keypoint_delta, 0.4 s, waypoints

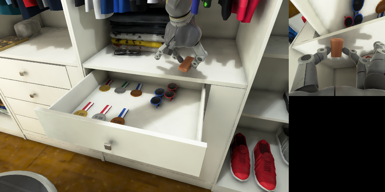R 150 279 629, 27 89 38, -77 -4 64, 35, tips 0 -31 176, 30 113 166, 0 27 178, -30 112 167. Camera 478, -1 57 82, 100 2 0

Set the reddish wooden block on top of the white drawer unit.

R517507521498494514523494497t500502499i500500500m500496499r500506495
